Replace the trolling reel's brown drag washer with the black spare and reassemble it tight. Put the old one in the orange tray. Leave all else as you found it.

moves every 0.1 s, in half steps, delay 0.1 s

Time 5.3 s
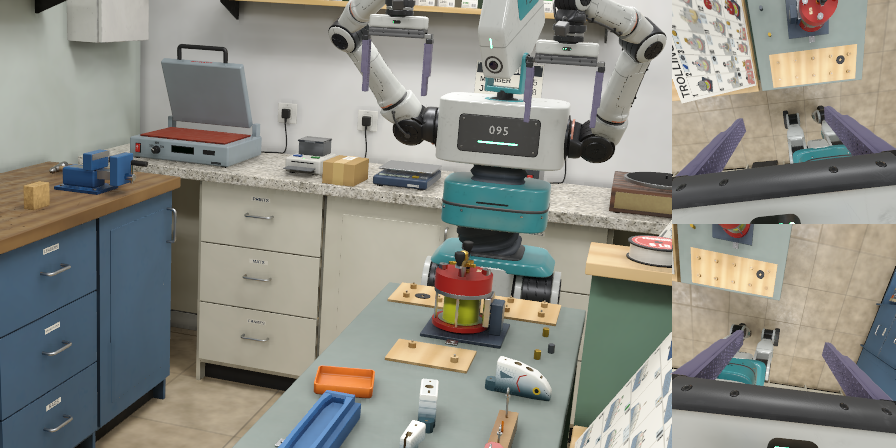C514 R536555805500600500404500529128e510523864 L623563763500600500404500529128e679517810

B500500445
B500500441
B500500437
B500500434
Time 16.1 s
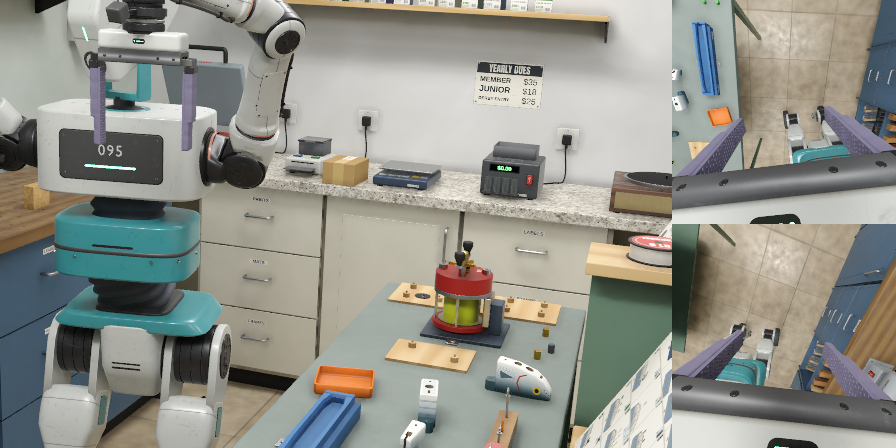C514 R338555640500600500400500509128e299523698 L432563617500600500400500509128e475517672

B515501569
B516501573
R500500500 B517501576
L502500501 B517501578
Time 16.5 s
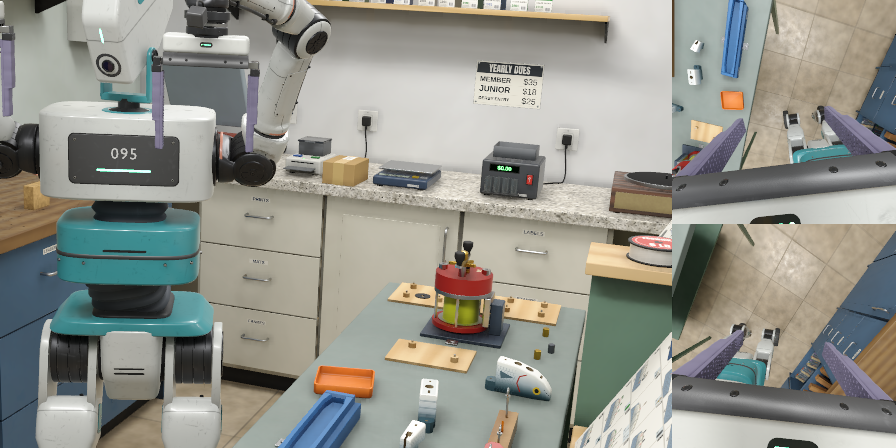C514 R359555621500600500401500487128e308523670 L456563619500600500401500487128e486517682

B517501580
B517502581
B518502582
B518501583
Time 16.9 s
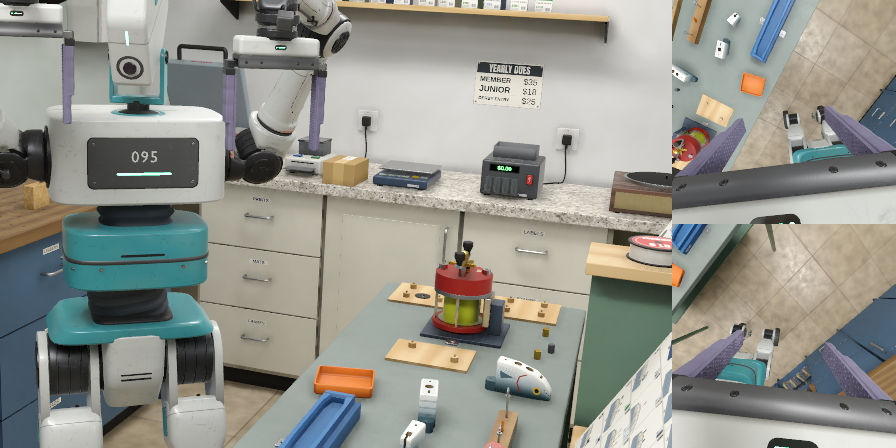C514 R388555606500600500407500463128e326523641 L482563628500600500407500463128e496517697

B518501583
R500500500 B517501582
B517502581
B517502579
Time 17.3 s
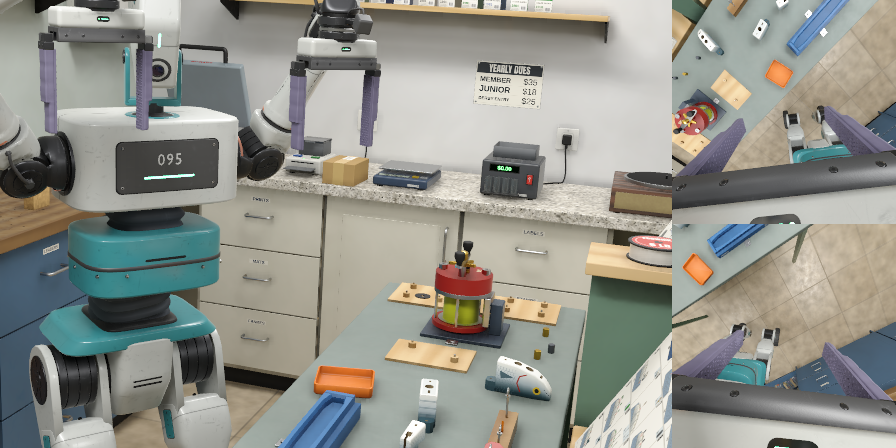C514 R420555598500600500420500441128e352523616 L505563644500600500420500440128e501517714

B517501576
B516501574
B515501571
B514501567
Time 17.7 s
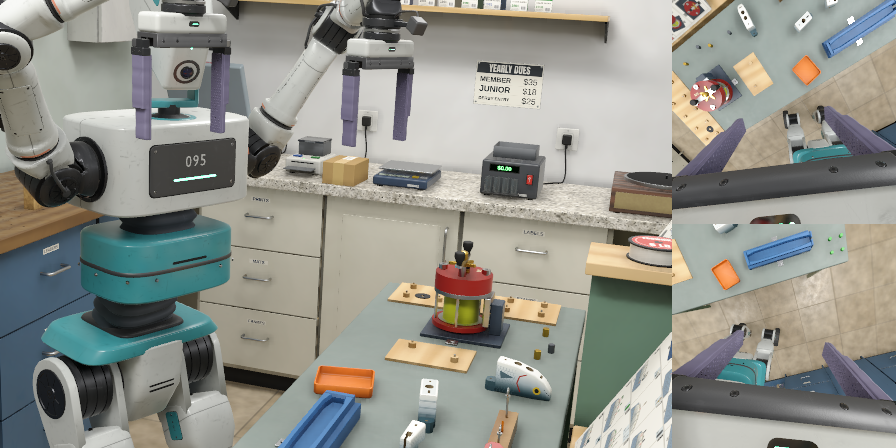C514 R450555599500600500436500423128e380523600 L523563663500600500436500423128e503517730

B513500563
B513500558
R498500499 B512501553
L501500498 B511501548
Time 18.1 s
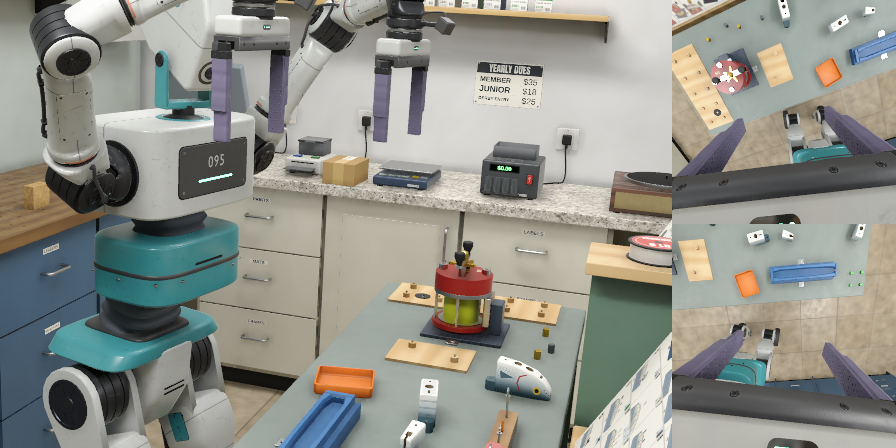C514 R472555604500600500450500414128e406523592 L532563679500600500450500413128e500517744

B509500543
B508500537
R497500498 B506500531
B505500525
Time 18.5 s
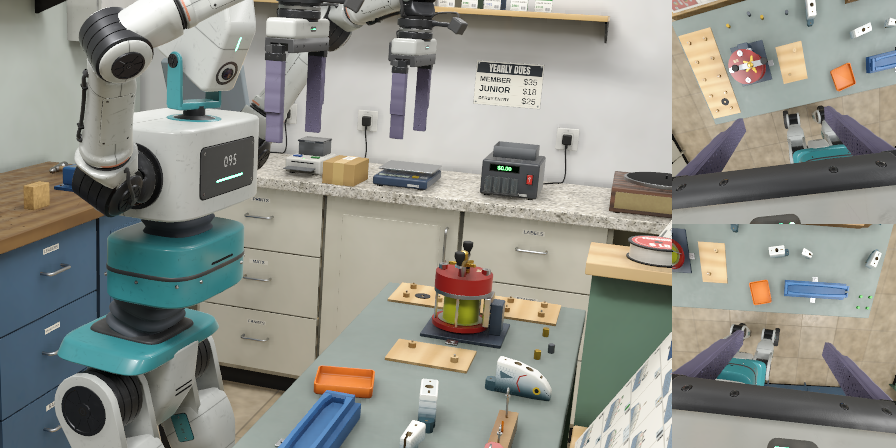C514 R489555611500600500463500407128e425523590 L538563694500600500463500407128e498517752

B504500519
L498500499 B503500512
R498500499 L499500497
hold
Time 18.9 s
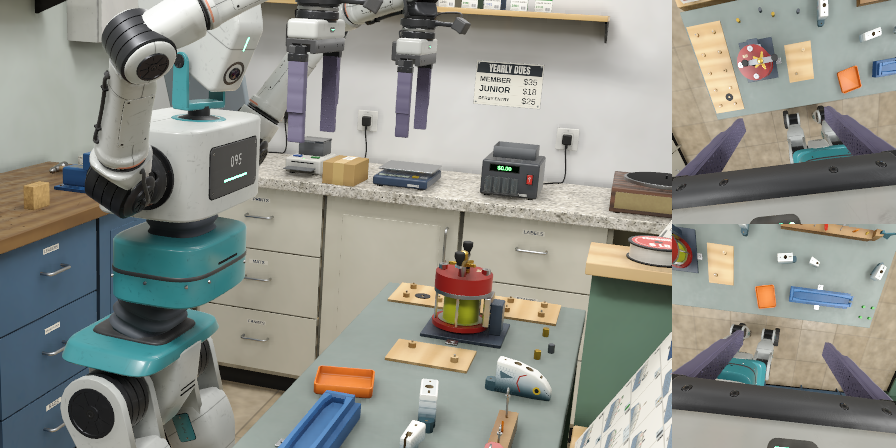C514 R495555614500600500468500405128e433523589 L540563699500600500468500405128e496517756

hold
hold
hold
R496510495 L511508502500500500460e514508504
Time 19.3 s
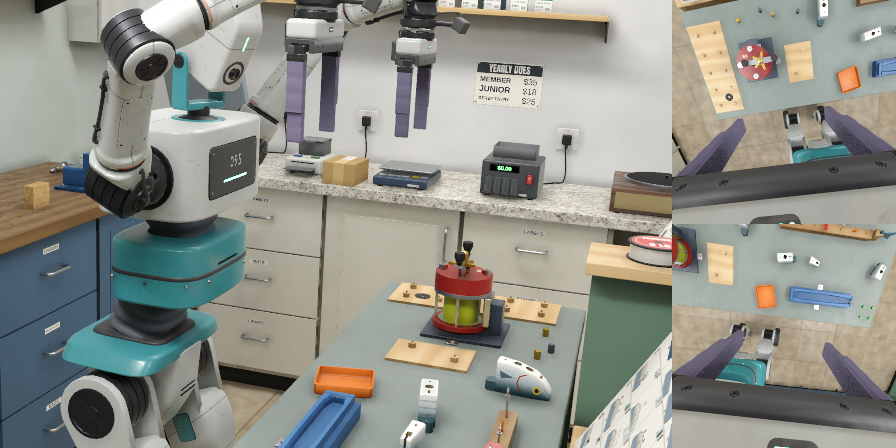C514 R495555613500600500468500405128e433523589 L540563699500600500468500405128e496517756

R488522489 L521518504500500500460e529520507
R480538480 L539530507500496500460e539530509
R473554472 L551542510500494500500e542532506
R467568466 L564560511500494500460e538532504
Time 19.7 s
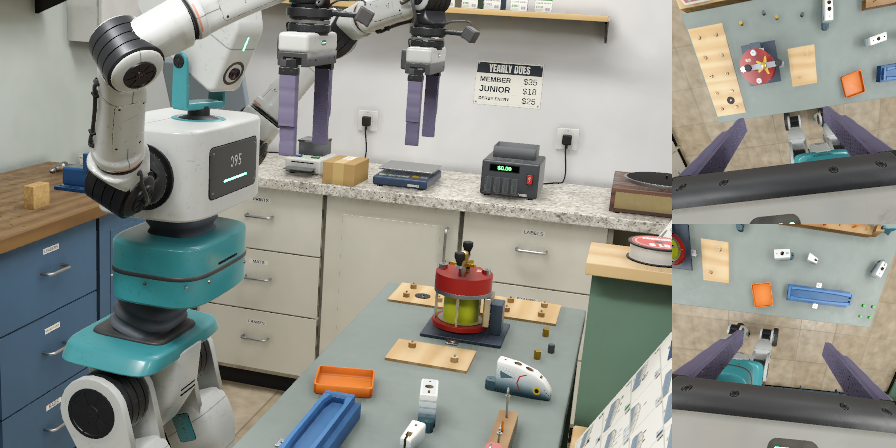C514 R491562610501600500468500405128e429526585 L546568700500600500469500405113e501521757

R461576462 L570574513500492500460
R457582460 L572586514500492500460e546546507
R457586457 L568594514499492497464e547552509
R457582460 L555598510499490497500e543552512
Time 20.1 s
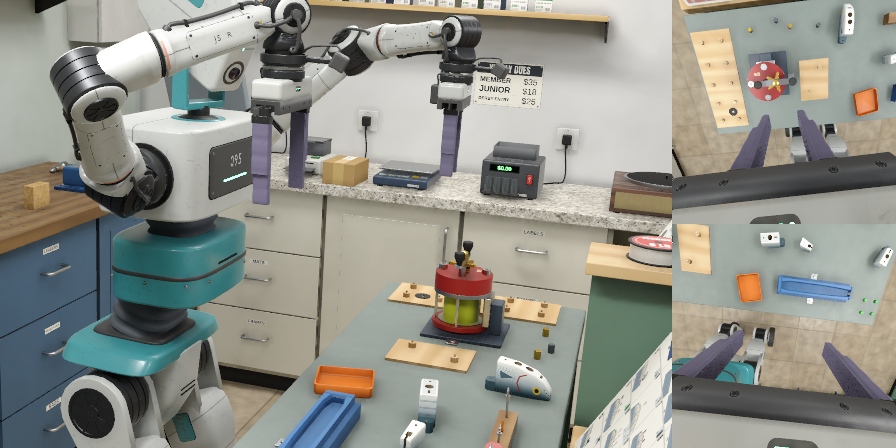C514 R482579602501600500468500405128e419536574 L561586703499600500475500403033e511530758

R459578461499500502500 L542594509500490500500e537552513
R464570464 L527582506500494500500
R469560470 L517568504499496497500
R477542480 L509548501
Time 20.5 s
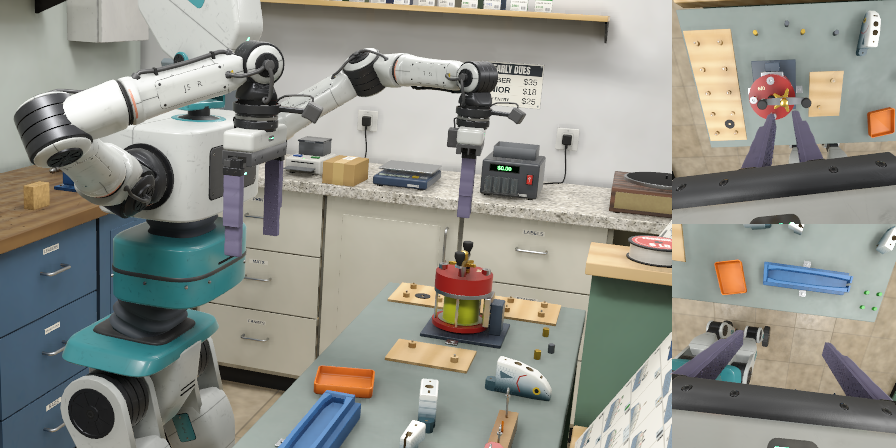C514 R474596593500600500468500405128e409551565 L570605705499600500481500402027e519541760

R486526488 L502530501500498500500
R494512494 L500514500
L500504500
hold
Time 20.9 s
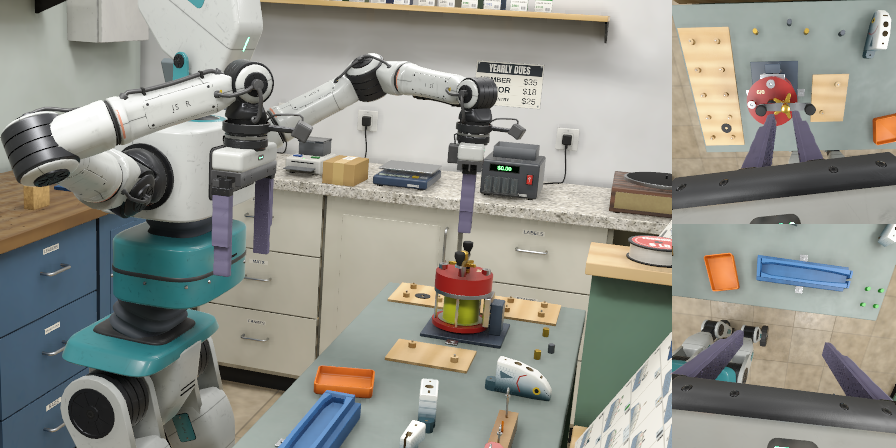C514 R471601591500600500468500405128e405557563 L570611705500600500482500402027e521543761

hold
R500500500 L501506498500510500500
L502516497500518500500
L503522495500524500500
L502524494500528500500e511524505
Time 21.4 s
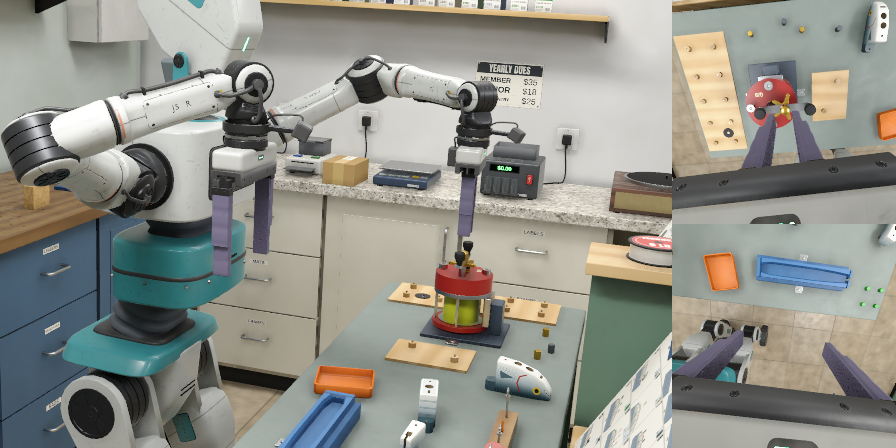C514 R471601591500600500468500405128e406557563 L571613705500600500473500404027e521544761

L499530497500518500500
L500534500
L502532501
L500528500
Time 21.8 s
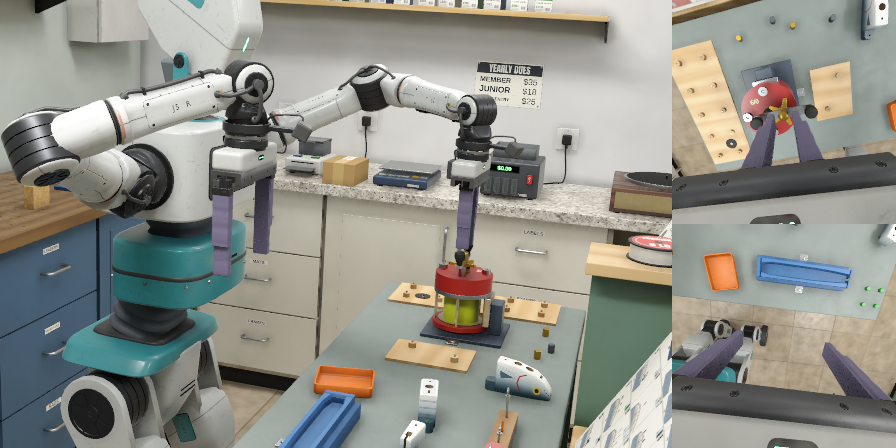C514 R471601591500600500468500405128e406557563 L571620704500600500463500407027e523549762

L500524500
L500518500
L500510500
hold
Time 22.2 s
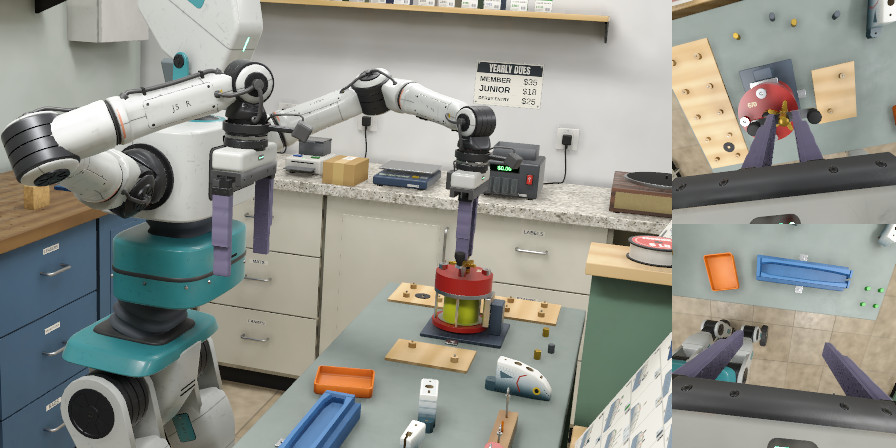C514 R471601591500600500468500405128e406557563 L571624704500600500463500407027e524551762

hold
L500500500498502499481
hold
L500500500500500500500
hold
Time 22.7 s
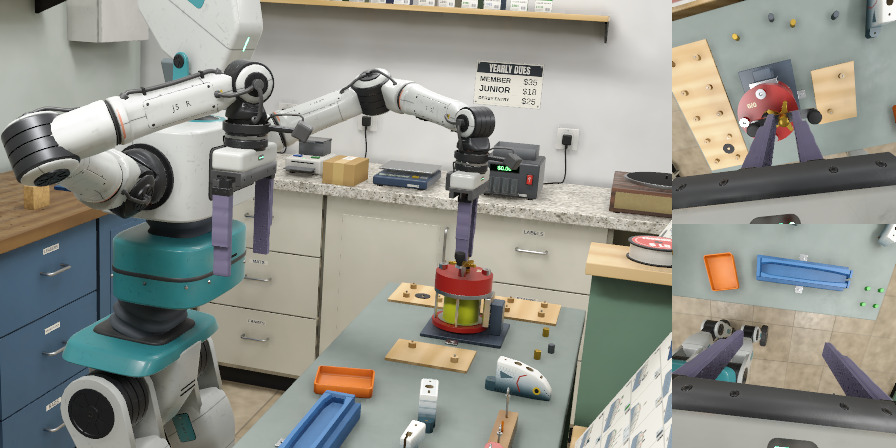C514 R471601591500600500468500405128e406557563 L571625704500600499462500407027e524551763

hold
hold
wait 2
L500500500500452500500
L500500500500404500500
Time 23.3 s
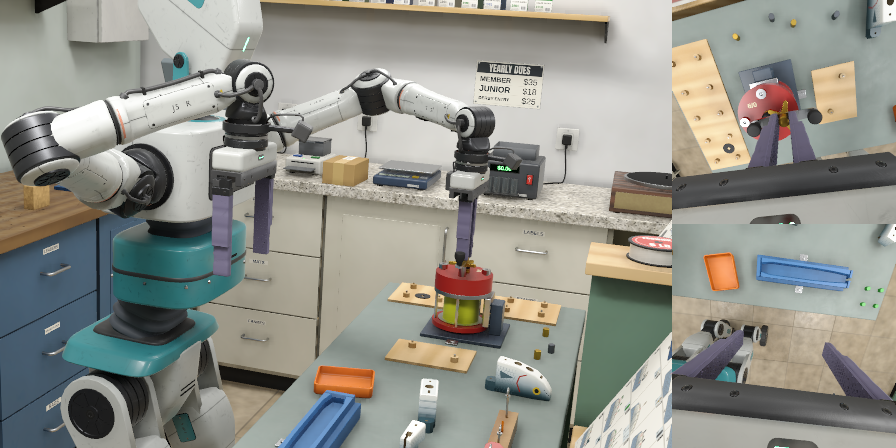C514 R471601591500600500468500405128e406557563 L571625704500600500467500406017e524551763

L500500500500388500500e494482491
L500500500500386500500e497490493
L500500500500386500500
L500500500500386500500e502504501
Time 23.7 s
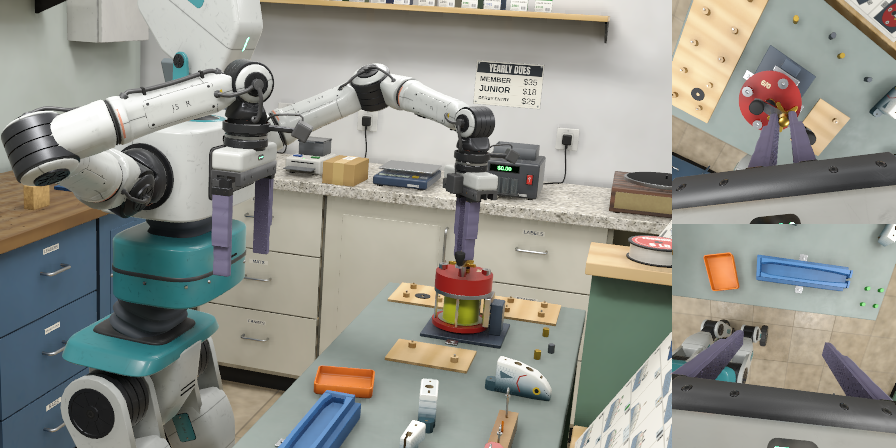C514 R471601591500600500468500405128e406557563 L571625704500600500550500413017e523549762

L500500500500386500500
L500500500499386502500
L501500498500388500500e500502500
L501500498500388500500
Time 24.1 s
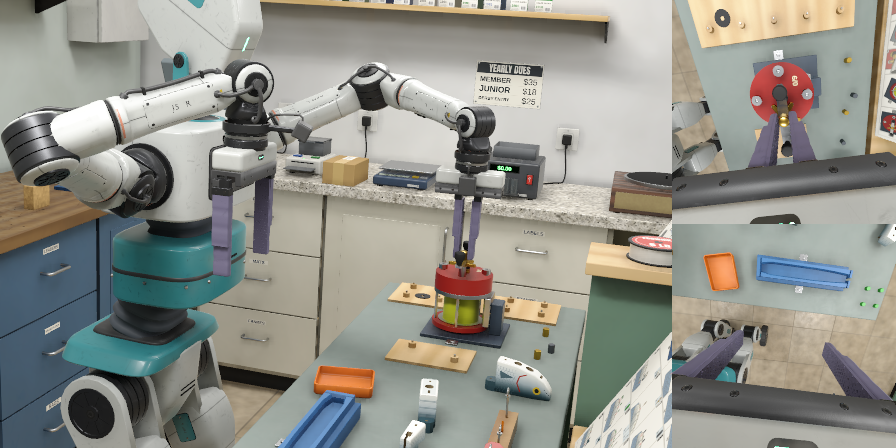C514 R471601591500600500468500405128e406557563 L571625704500600500598500482017e523548761

R500500500 L501500498498386499500e501502503
L500500500498386499500
L500500500500386500500e501502503
L501500498500388500500
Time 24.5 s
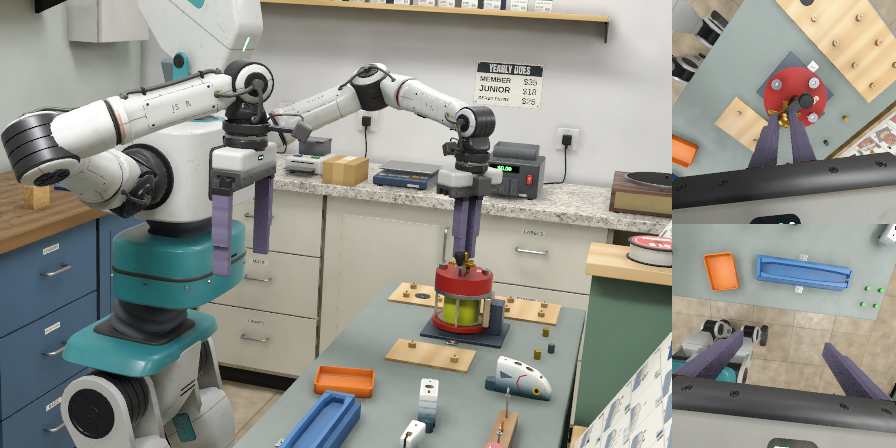C514 R471601591500600500468500405128e406557563 L571625704500600500584500555017e523548762

L501500498500388500500
L501500498500386500500e501504503
L500500500500386500500
L500500500500386500500e501504503
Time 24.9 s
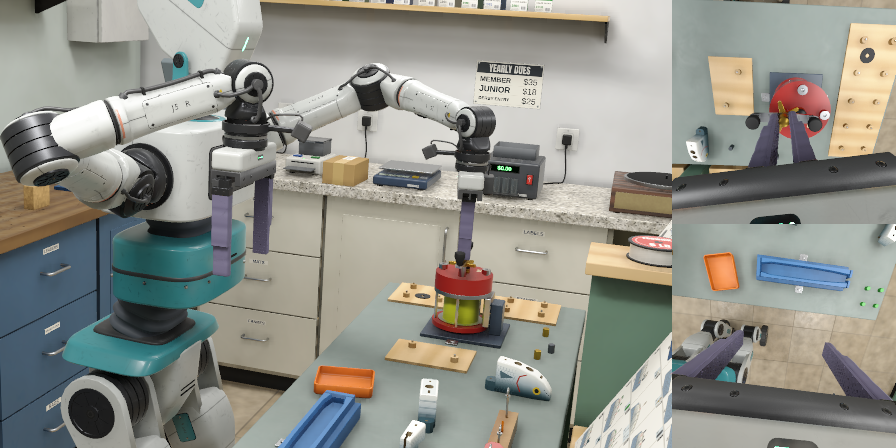C514 R471601591500600500468500405128e406557563 L571625704500600500512500599017e523548761

L500500500500386500500
L501500498500388500500e500500500
L501500498500388500500e502502501
L500500500500386500500
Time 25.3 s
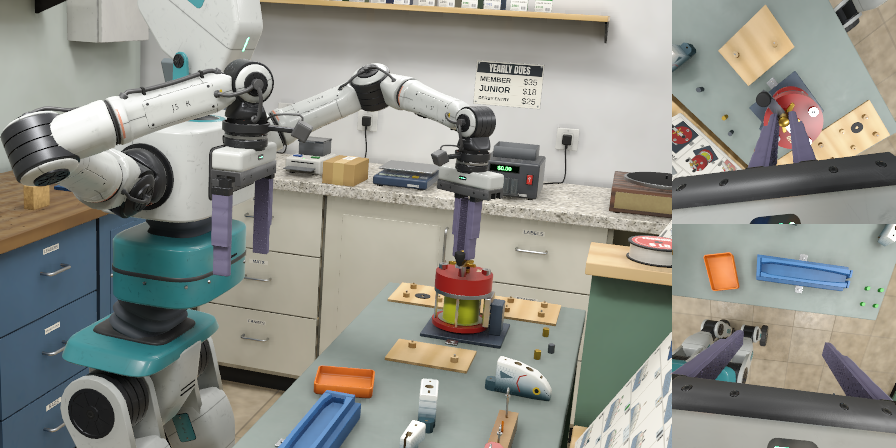C514 R471601591500600500468500405128e406557563 L571625704500600500424500566017e523549762

L500500500500386500500e499500502
L500500500500394500510
L500500500500436500500
L500500500500478500500
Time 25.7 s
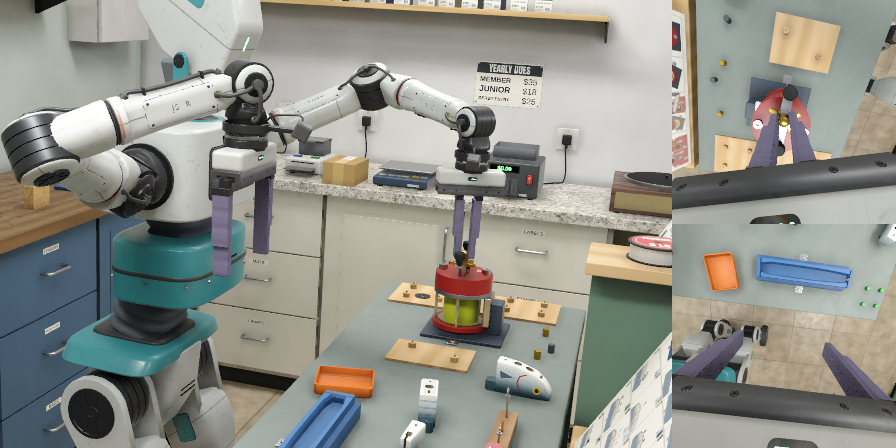C514 R471601591500600500468500405128e406557563 L571625704500600500400500492017e523548761

hold
hold
hold
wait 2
L500500500500548500500
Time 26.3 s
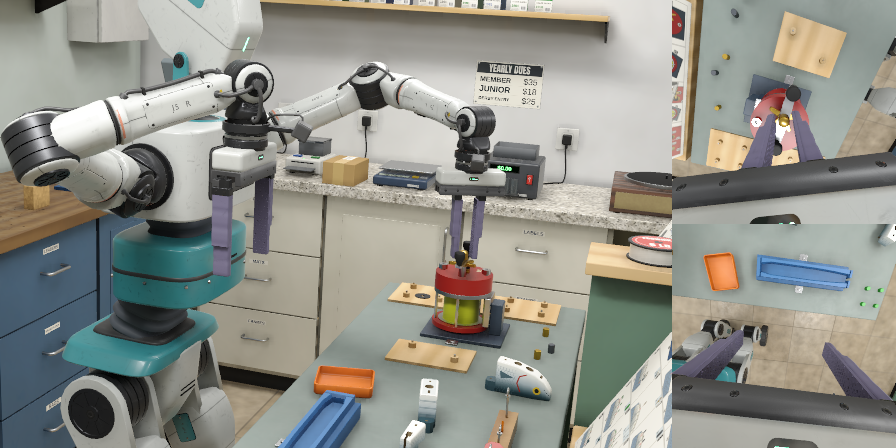C514 R471601591500600500468500405128e406557563 L571625704500600500401500487027e523548761

L500500500500598500500
L500500500500612500500
L500500500500612500500
L500500500500614500500
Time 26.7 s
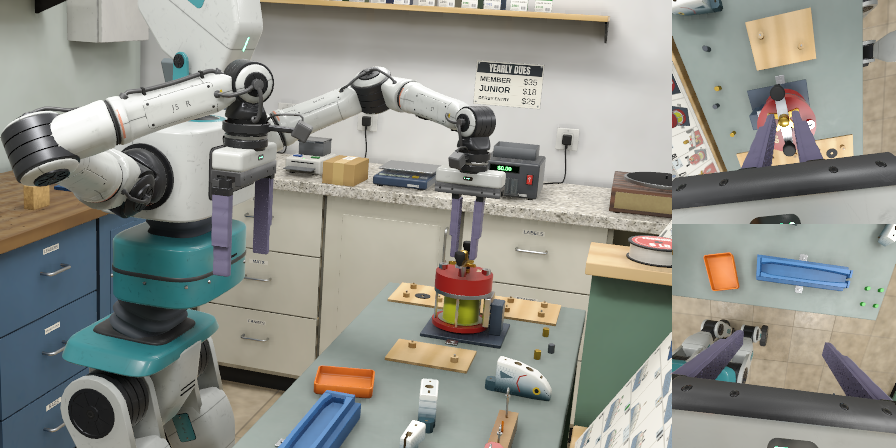C514 R471601591500600500468500405128e406557563 L571625704500600500410500544027e524551763

L500502500500614500500
L500502500500614500500
L500500500500614500500
L500500500500612500500e502508504
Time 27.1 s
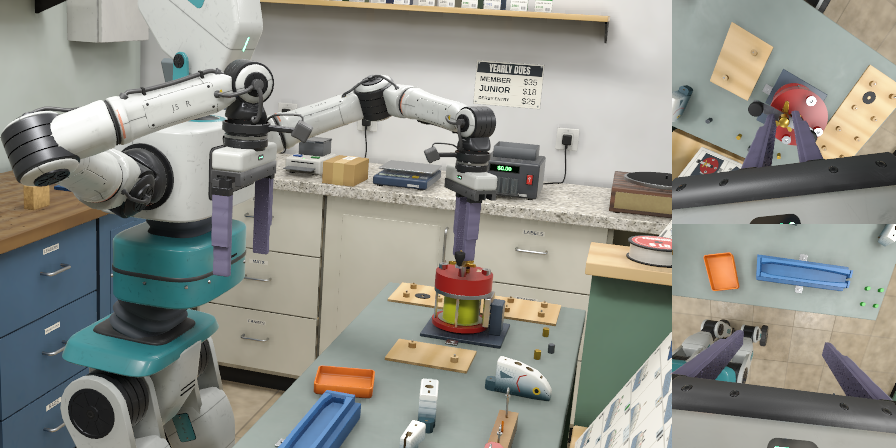C514 R471601591500600500468500405128e406557563 L571625704500600500476500597027e526555764

L501500498498612499500
L501500498498614499500
L499500502500614500500
L499500502500612500500
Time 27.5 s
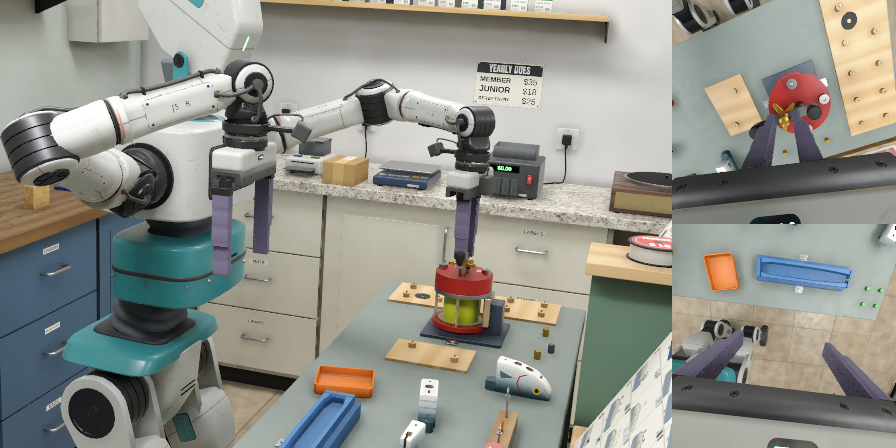C514 R471601591500600500468500405128e406557563 L571625704500600500559500581027e526557765

L500500500500612500500e503506499
L500500500500614500500
L501500498500614500500
L500502500500612500500
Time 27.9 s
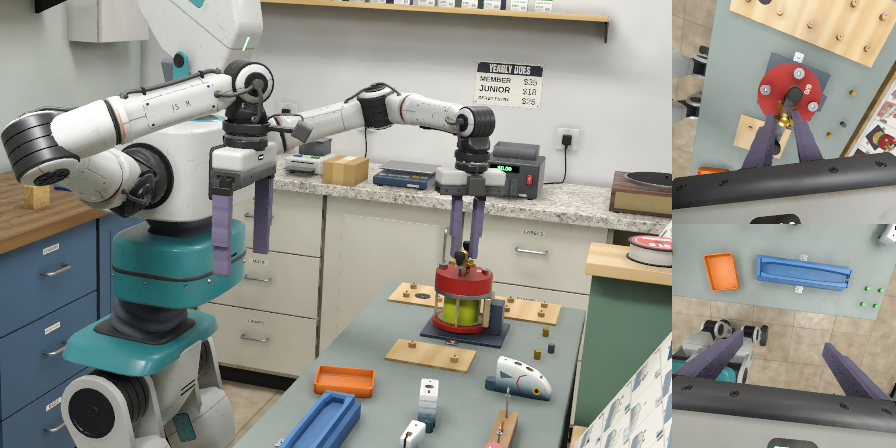C514 R471601591500600500468500405128e406557563 L571625704500600500600500507027e527559765

L500500500500612500500
L500498500500614500500
L500500500500614500500e501504498
L500502500500612500500
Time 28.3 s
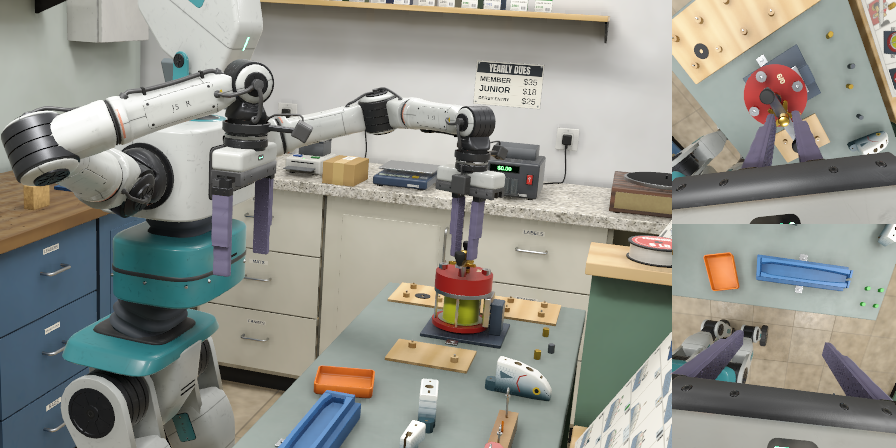C514 R471601591500600500468500405128e406557563 L571625704500600500570500428027e528562766

L500500500501612498500
L500500500501614498500
L500500500500606500481
L500500500502564501500
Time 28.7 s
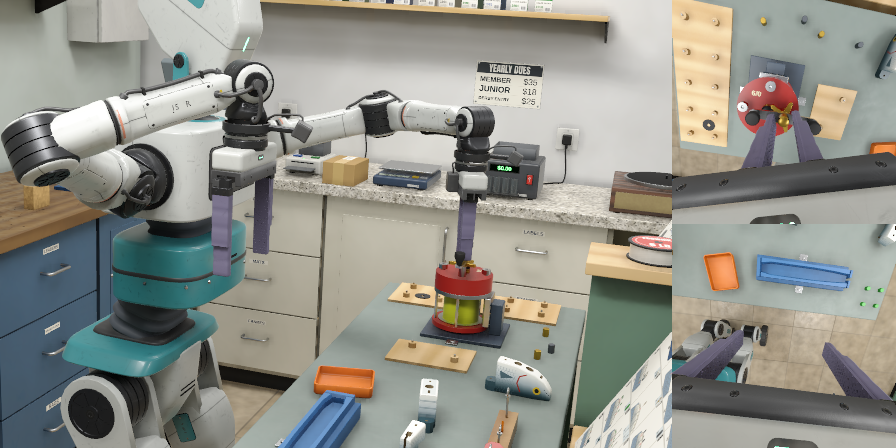C514 R471601591500600500468500405128e406557563 L571625704501600500490500400027e528564766

L500500500500522500500
hold
hold
hold
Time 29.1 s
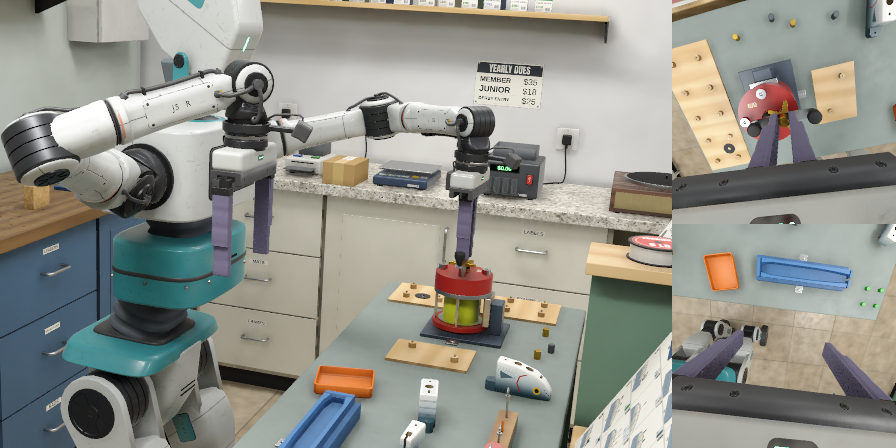C514 R471601591500600500468500405128e406557563 L571625704500600500462500407017e528565766

L500500500500450500500e498490499
L500500500500402500500
L500500500500388500500
L500500500500388500500
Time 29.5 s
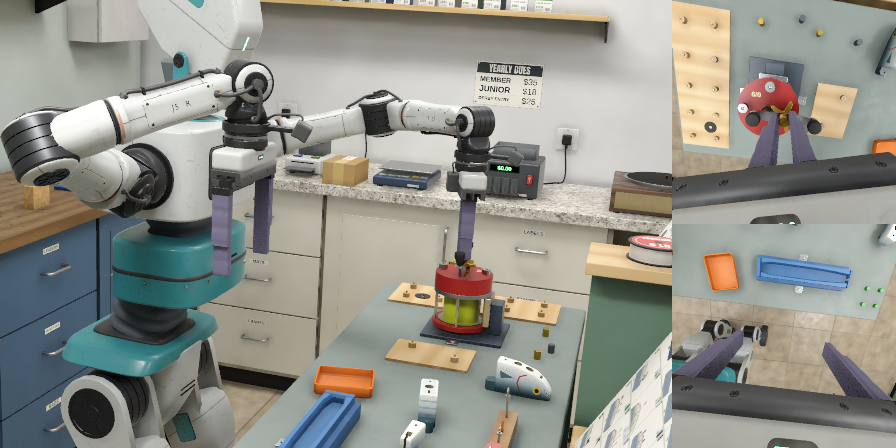C514 R471601591500600500468500405128e406557563 L571625704500600500498500400017e528564766

L500500500500388500500e497488498
L500500500500388500500
L498500499500386500500
L500500500500386500500
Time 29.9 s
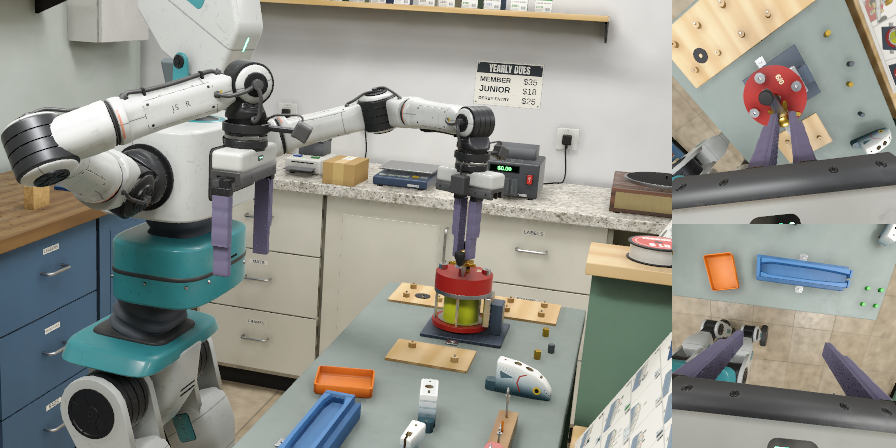C514 R471601591500600500468500405128e406557563 L571625704500600500575500433017e528562765

L500500500500386500500
L500500500500386500500e497486498
L501500498500388500500
L501500498500388500500
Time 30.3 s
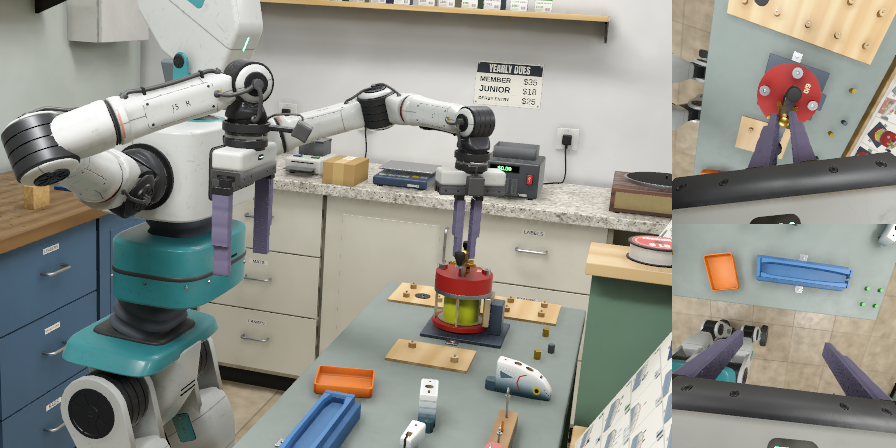C514 R471601591500600500468500405128e406557563 L571625704500600500599500515017e527559765

L501500498500386500500
L500500500498386499500e494484501
L500500500498386499500
L500500500500388500500
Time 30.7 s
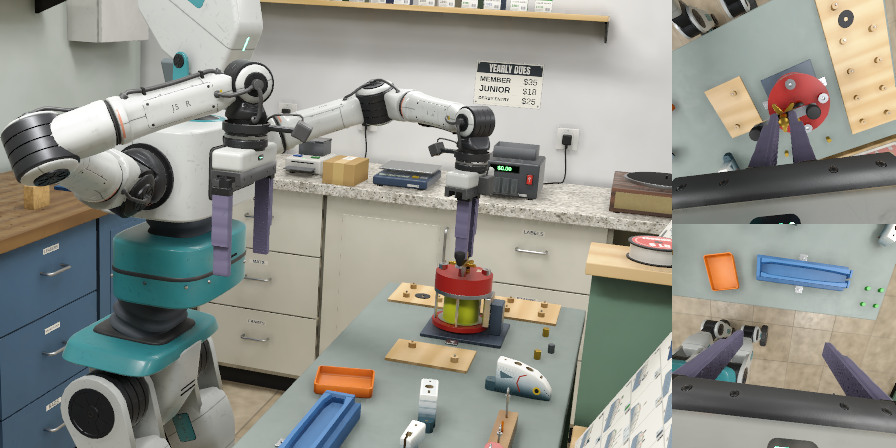C514 R471601591500600500468500405128e406557563 L571625704500600500543500590017e526557765

L501500498500388500500
L501500498500386500500
L500500500500386500500e494482494
L500500500500386500500
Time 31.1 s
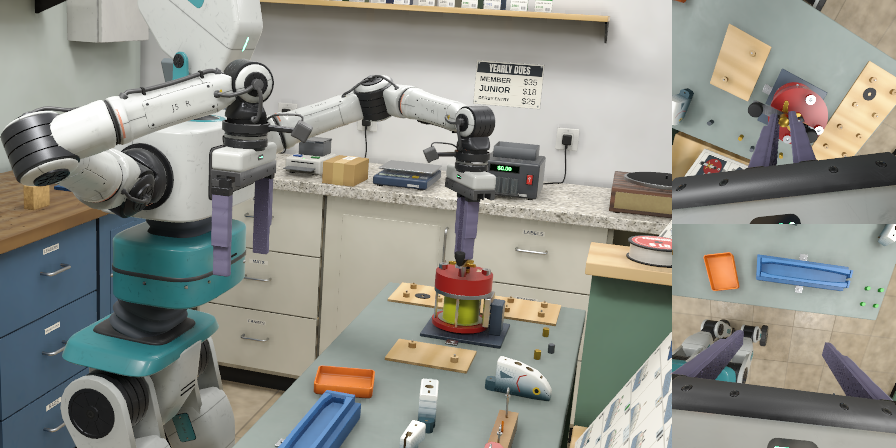C514 R471601591500600500468500405128e406557563 L571625704500600500459500591017e526554764

L500500500500388500500
L500500500500388500500
L500500500500386500500
L500500500500394500510e491480492
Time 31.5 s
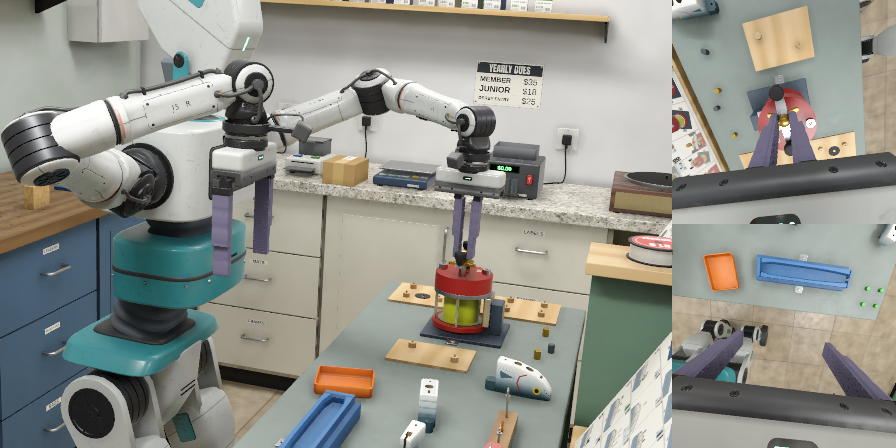C514 R471601591500600500468500405128e406557563 L571625704500600500404500528017e524551763

L500500500500434500500
hold
hold
hold
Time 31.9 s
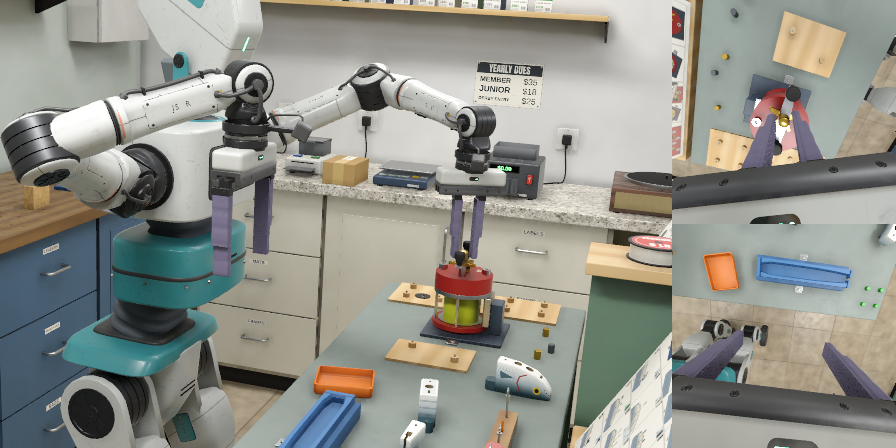C514 R471601591500600500468500405128e406557563 L571625704500600500401500488027e523548761

hold
L500500500500548500500
L500500500500596500500
L500500500500612500500
L500500500500614500500
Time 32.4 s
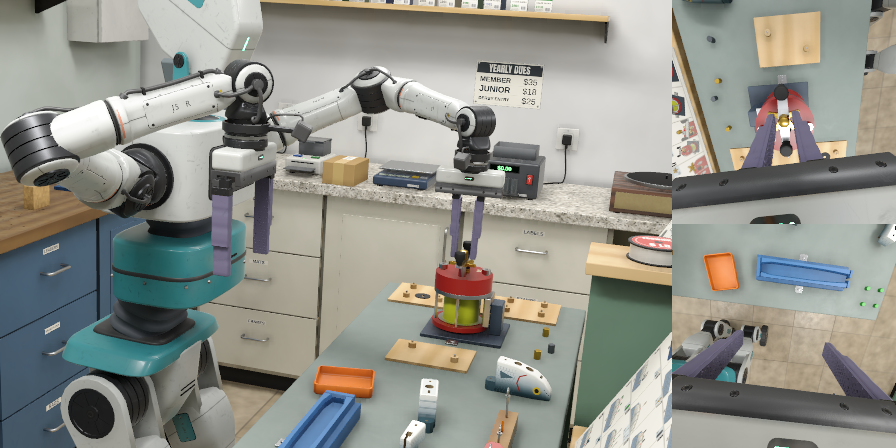C514 R471601591500600500468500405128e406557563 L571625704500600500406500534027e524550762

L500500500500614500500
L502500501500612500500
L500500500498612499500e504510505
L500500500500614500500
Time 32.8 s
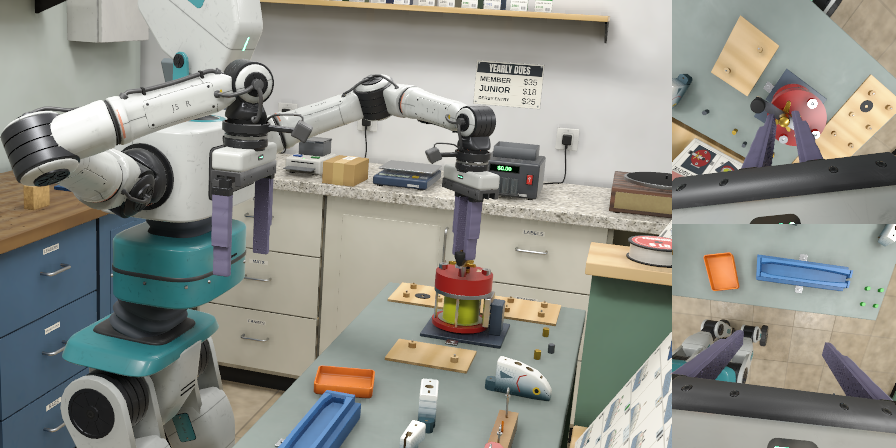C514 R471601591500600500468500405128e406557563 L571624704500600500465500594027e525554764

L500500500500614500500
L500502500500612500500
L500500500500612500500
L500500500500614500500e503510502
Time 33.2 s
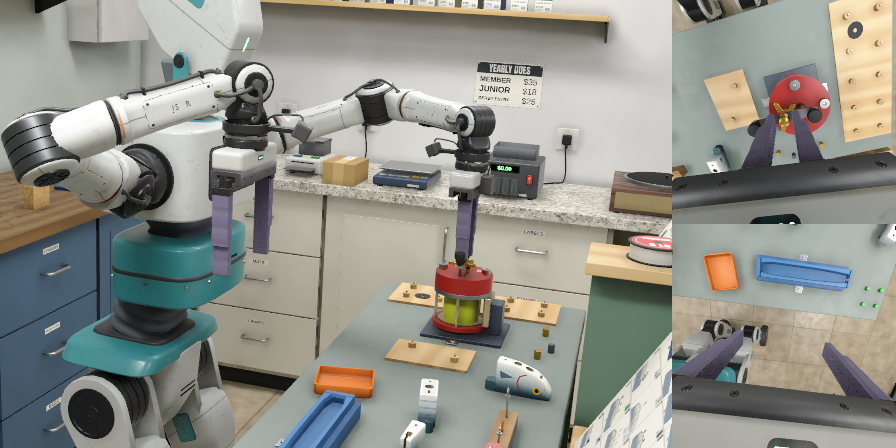C514 R471601591500600500468500405128e406557563 L571625704500600500549500587027e526557765

L500500500500614500500
L500500500500612500500
L500500500500612500500
L500500500500614500500e502506501
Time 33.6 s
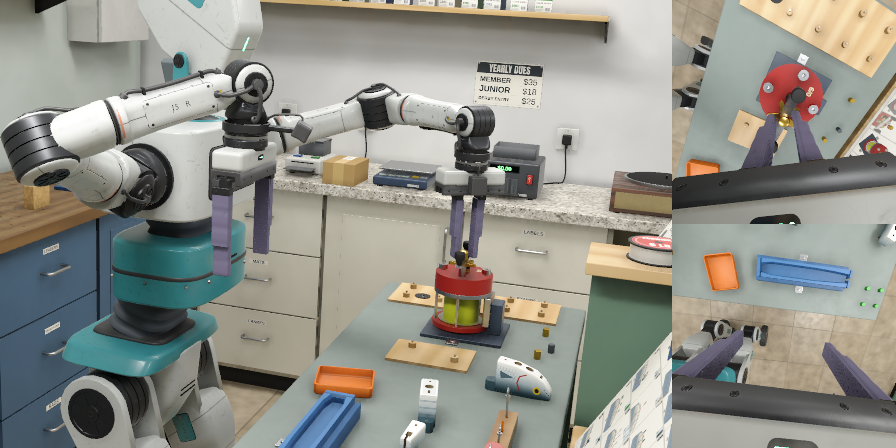C514 R471601591500600500468500405128e406557563 L571624704500600500596500529027e527559765

L500500500500614500500
L500500500500612500500
L500502500500612500500
L500500500500614500500
